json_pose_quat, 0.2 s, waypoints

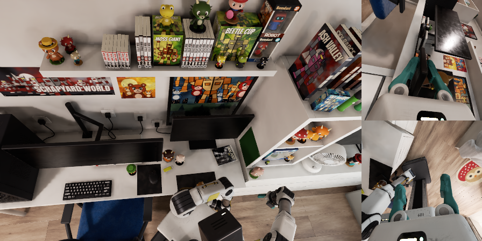R 385 -179 304, 0 0 -100, 0 -100 0, 72. L 227 119 17, -29 96 1, 1 -1 100, 11. Camera -142 179 1474, 44 25 -86, 63 -77 10
{"right": {"position": [0.385, -0.179, 0.304], "rotation": [0.001, -1.000, 0.000, 0.001], "gripper": 0.072}, "left": {"position": [0.227, 0.119, 0.017], "rotation": [0.106, 0.103, -0.697, -0.702], "gripper": 0.011}}

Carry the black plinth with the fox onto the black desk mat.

{"left": {"position": [0.227, 0.119, 0.009], "rotation": [0.106, 0.102, -0.698, -0.701], "gripper": 0.000}}
